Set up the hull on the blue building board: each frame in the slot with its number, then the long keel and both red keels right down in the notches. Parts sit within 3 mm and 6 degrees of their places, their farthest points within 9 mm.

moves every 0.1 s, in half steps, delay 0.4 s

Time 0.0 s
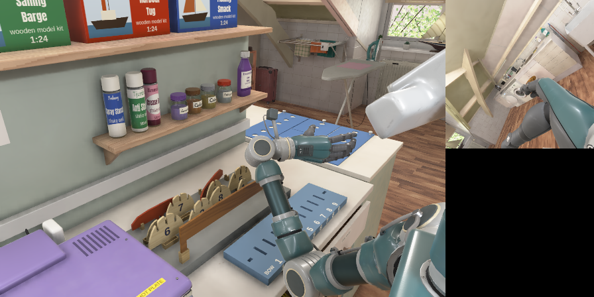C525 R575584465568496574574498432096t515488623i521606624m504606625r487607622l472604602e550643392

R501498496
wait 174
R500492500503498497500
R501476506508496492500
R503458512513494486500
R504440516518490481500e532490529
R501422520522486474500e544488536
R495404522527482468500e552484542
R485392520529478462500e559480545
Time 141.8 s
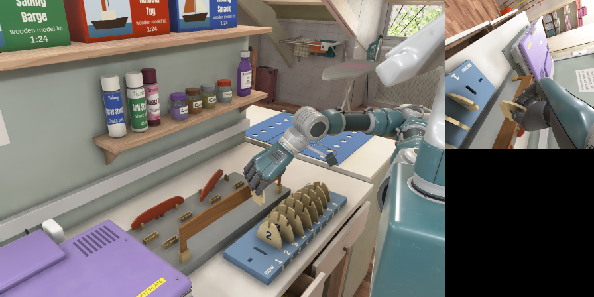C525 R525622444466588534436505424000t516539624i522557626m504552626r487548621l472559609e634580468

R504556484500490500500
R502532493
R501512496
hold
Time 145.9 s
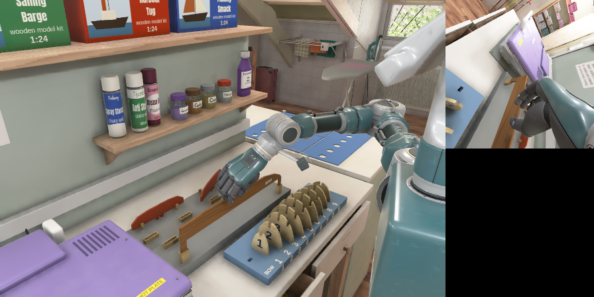C525 R505622446472592527423496436025t515527625i521566626m504567625r487567621l472569609e613577475

R436498533488536501500
R436498533486536502500
R437498535485536500500
R439500534485536500500
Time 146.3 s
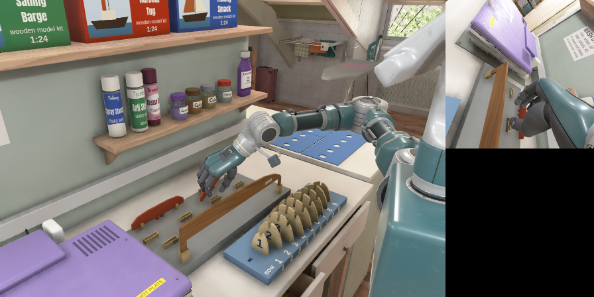C525 R491622454479595523409490459025t515527625i521566626m504567625r487567621l472569609e601576477

R437498535488536501500e443496496
R436498533488536501500e440490492
R436498533485536500500
R439502534485536500500
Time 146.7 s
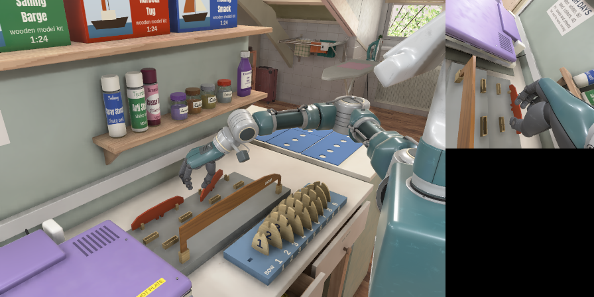C525 R478622462485597517402487486025t515527625i521566626m504567625r487567621l472569609e588576477

R439514534488536501500
R439532534488536501500
R439558534485536500500
R442578531487534499500
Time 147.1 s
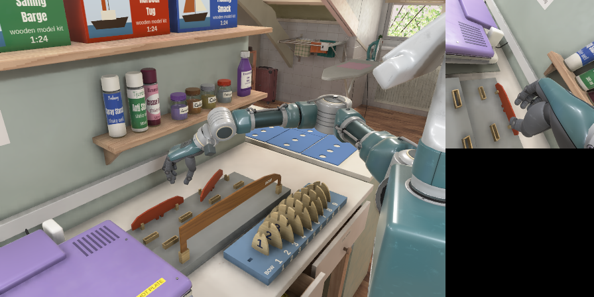C525 R464622469489599509402488513025t515527625i521566626m504567625r487567621l472569609e575575475

R456586523492526500500e442538475
R471580516494518501500e460534479
R487556507
R498532500
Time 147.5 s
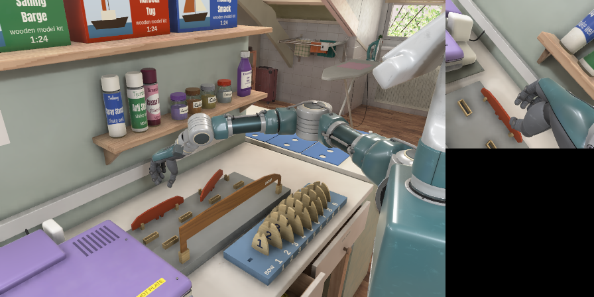C525 R451633477491600502408491539025t515527625i521566626m504567625r487567621l472569609e561580470

R501510496
hold
R501500496500500500500
hold
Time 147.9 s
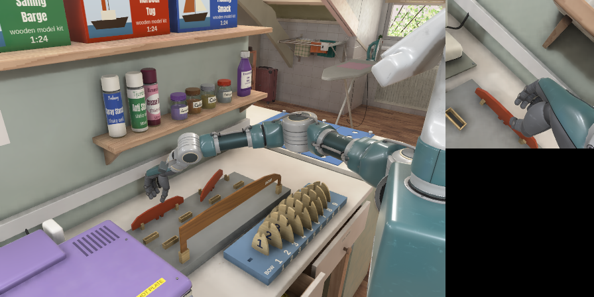C525 R447646479491600499412492547025t515527625i521566626m504567625r487567621l472569609e555586467

R501500498t500505500i500496500m500497500r500498500l500497500
R503510497500502500500t500507500i500494500m500495500r500495500l500495500
R503522495t500507500i500494500l500495500
R503530495500502500500t500506500i500493500m500495500r500495500l500495500
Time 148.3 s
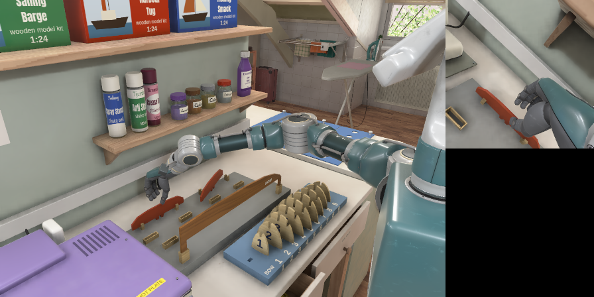C525 R447647479491600499412492547025t515527625i521566626m504567625r487567621l472569609e555586467

R501530496t500506499i500493499m500495500r500495500l500495500
R501520498t500506499i500493499m500495500r500495500l500495500
R501512496t499500500i500499500m500495500r500495500l500495500
Rm500495500r500495500l500495500
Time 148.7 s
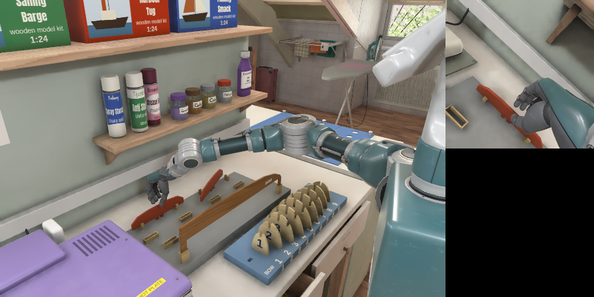C525 R447651479491600499412492548011t516535625i521559626m504561625r487562621l472563609e555588467

Rm500495500r500495500l500495500
R501498498t500505499i500496499m500500499r500494500l501495500
Rt501515495i499491497m500499498
Rt503523491i499487495m500496497
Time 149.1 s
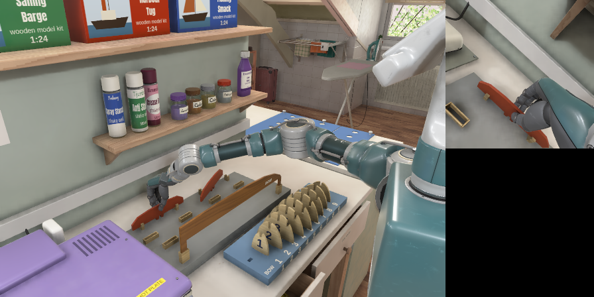C525 R447654479491600499412492548005t515536625i521557626m504555625r487555622l472557609e555590466

Rt503524490i499485494m500495498l500499500
Rt502523490m500494498r501496498
Ri499484494l500499500
hold
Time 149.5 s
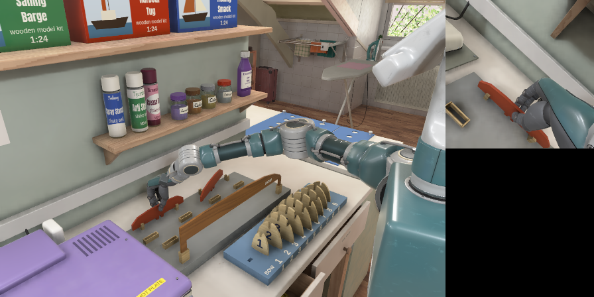C525 R447654479491600499412492548001t515539624i521556626m504554624r487550622l473552609e555590467

hold
Ri498490496l500504500
hold
Rl500504500
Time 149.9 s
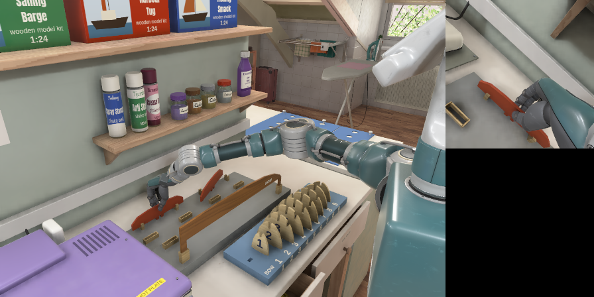C525 R447654479491600499413492548000t516539624i522556626m504553625r487549621l473551609e555590467

Rt501522491l500504500
Rl500504500
hold
hold
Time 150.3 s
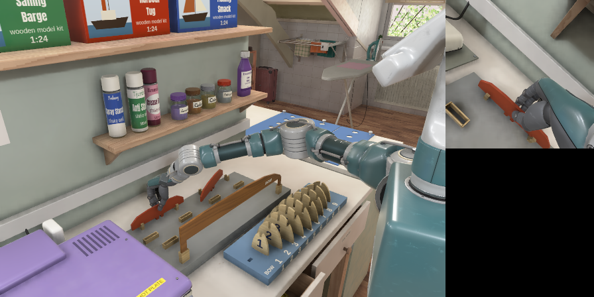C525 R447654479491600499412492548000t516539624i521557626m504553625r487549621l473555609e555590467

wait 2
R501488496
R501472496
R501444498
R501420498e503462505
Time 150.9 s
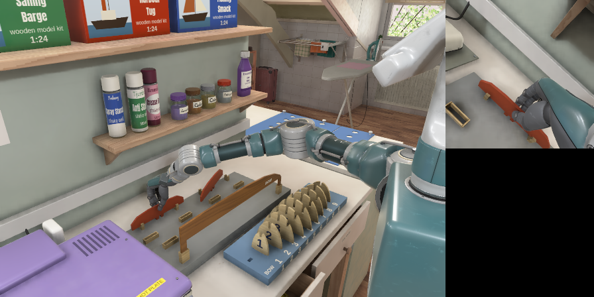C525 R447654479491600499412492548000t516539624i521557626m504553625r487549621l473559609e555590467

R501404498e505454505
R501400496e503458503
R503400497e502460501
R509404496
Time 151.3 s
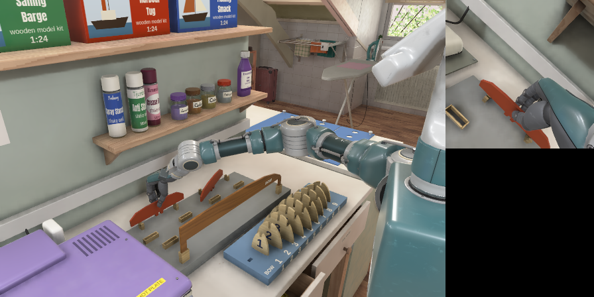C525 R447646479490600499413492548000t516540624i521557626m504553625r487549621l473559609e556585468

R532412494
R558428493502498501500
R587456494
R603482492e596494529
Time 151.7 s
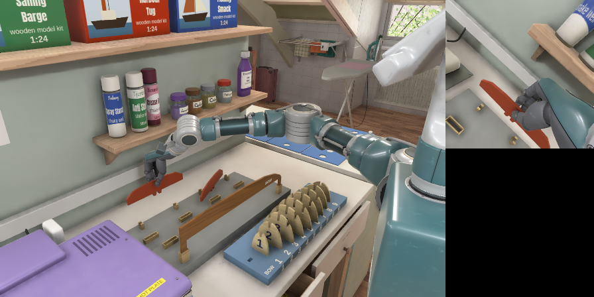C525 R447626479490600499413492548000t516540624i521557626m504553625r487549621l472559609e557576469

R609494491e605500525
R609498491500498502500e606508519
R609500491e608512512
R609502491e606512504
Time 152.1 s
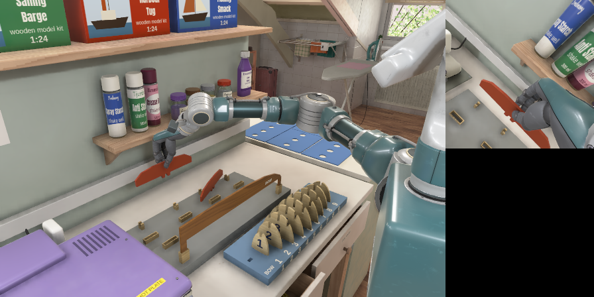C525 R461613478489599500412490547000t516540624i521557626m504553625r487549621l472559609e574572474

R609500491500498500500e611514497
R609498491500498502500e611514488
R609498491
R609500491500498500500
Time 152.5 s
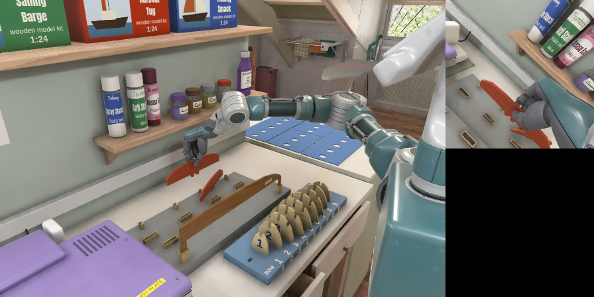C525 R484613477488599501412489547000t516540624i521557626m504553625r487549621l472559609e597574477

R609500491500498500500
R609500491500498502500
R609502491
R607506491
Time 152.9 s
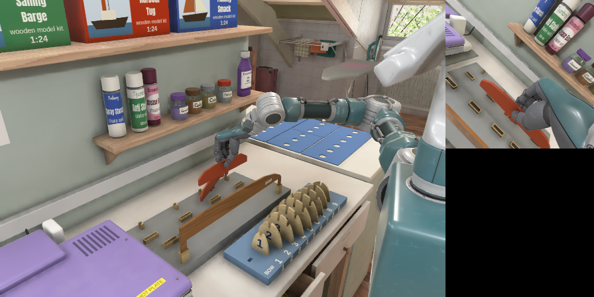C525 R507613476486599501412487546000t516540624i521557626m504553625r487549621l472559609e620577473

R603522490500498500500e603530424
R593544491500498502500e591530419
R572560492e571518428
R548566496e550508446
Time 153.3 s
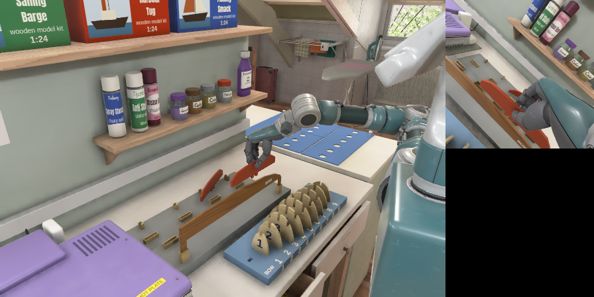C525 R530613475485599501412486545000t516540624i521557626m504553625r487549621l472559609e644582462

R524552498
R506530499
hold
hold
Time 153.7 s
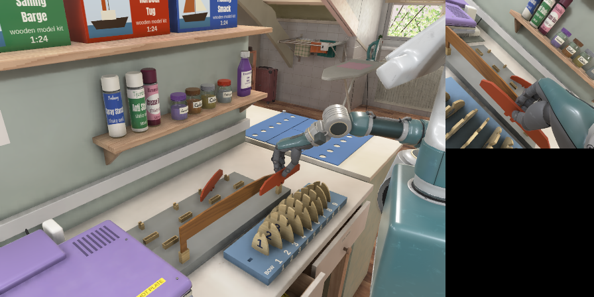C525 R548623473484599502412485544000t516540624i521557626m504553625r487549621l472559609e659586447

R499500496
hold
R500500498
R500502500500498500500
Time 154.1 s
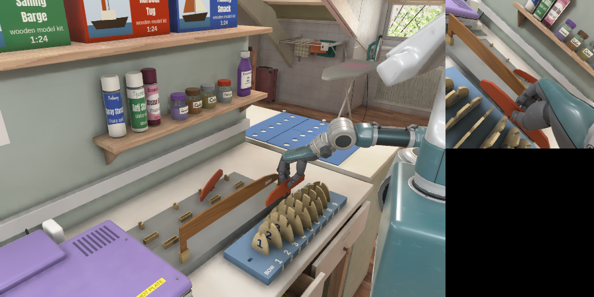C525 R550629473484599502411485544000t516540624i521557626m504553625r487549621l472559609e660586446

R502506500
R502508500500496498500
R502508500498496499500
R502510500
R501512498
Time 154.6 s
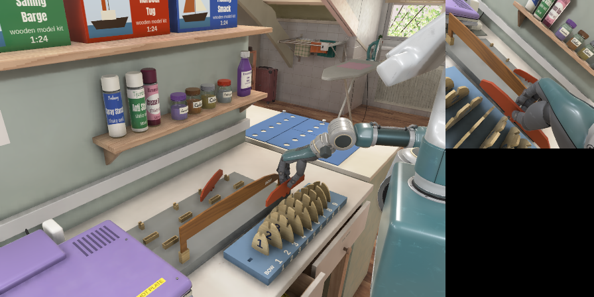C525 R550630474484599501411485543000t516540624i521557626m504553625r487549621l472559609e660586446

R500510498
R498510499
R500508498
R499508496502498500500
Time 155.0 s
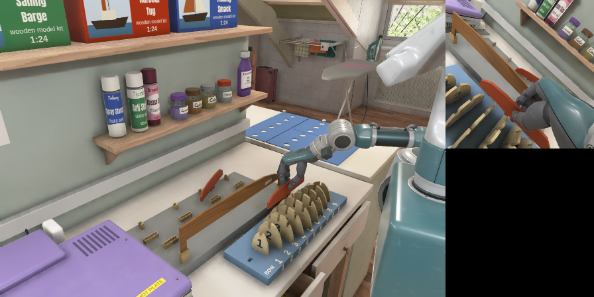C525 R551632474485599500410486542000t516540624i521557626m504553625r487549621l472559609e660586446

R499510496
R500510498500498498500
R500510498
hold
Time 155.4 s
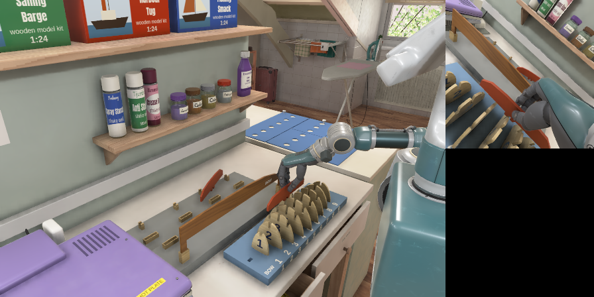C525 R551634474485599500410486542000t516540624i521558626m504553625r487549621l472559609e660585446

hold
hold
R500510498
R500514498498498500500
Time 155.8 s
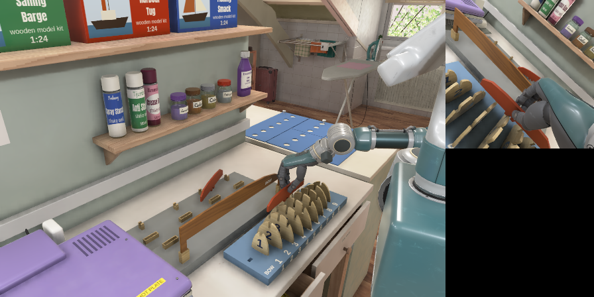C525 R551634474485599500410486540000t517540624i521558626m504553625r487549621l472559609e660585446

R500518498
R500518498
R500520498
R500520498
R500520498
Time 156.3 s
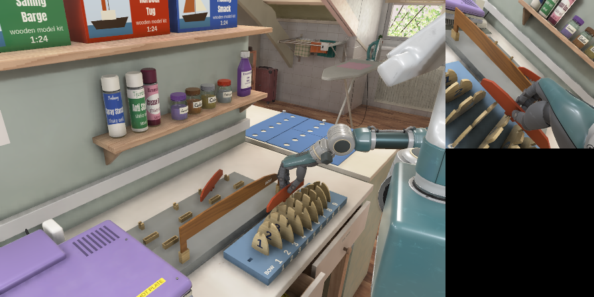C525 R551635474484599500409486540000t517541624i521558627m504553625r487549621l472559609e660585446

R500518498
R500518498
R500516498
hold
